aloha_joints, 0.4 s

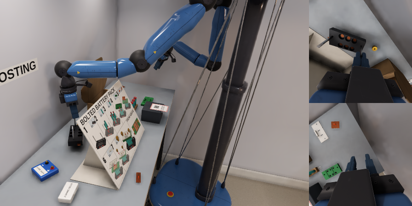R joints 6 -11 123 0 -87 0, 448 -250 184, 42 -4 -91, -9 -100 0, 30. L joints 37 35 53 2 -96 12, 503 525 121, -9 -11 -99, 75 -66 0, 6. Torso joints 804. Base. Camera -169 1193 652, 35 -83 -44, -90 -43 10
[0.646, 0.609, 0.925, 0.032, -1.669, 0.207, 0.06, 0.096, -0.194, 2.142, 0.004, -1.514, -0.004, 0.32, 0.804, 0.000, 0.000, 0.000]

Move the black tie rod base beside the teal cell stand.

[0.644, 0.606, 0.943, 0.028, -1.684, 0.210, 0.00, 0.098, -0.195, 2.142, 0.005, -1.513, -0.005, 0.32, 0.804, 0.000, 0.000, 0.000]
